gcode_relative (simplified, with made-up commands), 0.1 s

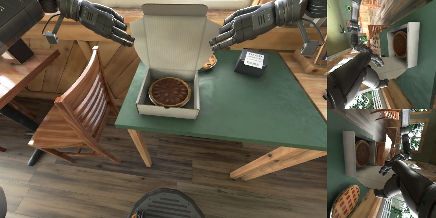R 617 -124 221, 64 40 -66, -54 84 -1, 52, tips 15 13 124, 24 80 125, 6 80 125, -10 40 66, -21 39 60. L 618 213 221, 64 -41 -65, 55 83 1, 46, tips 15 -16 124, 23 -77 125, 6 -77 125, -10 -40 66, -22 -39 59. Base. Camera 165 11 441, 59 9 -80, 12 -99 -2

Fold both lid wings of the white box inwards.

T1 G91 G1 X12.8 Y2.8 Z0.0 A0.0 B0.0 C0.0 S43.9
T1 M100 (thumb) 0.6 6.5 -0.5
T1 M100 (index) -0.5 -3.3 0.0
T1 M100 (middle) 0.0 -2.6 -0.5
T1 M100 (ring) 0.0 0.0 -1.0
T1 M100 (little) -0.1 0.0 -1.0
T2 G91 G1 X12.8 Y-3.1 Z-0.2 A-0.1 B0.2 C0.2 S46.2
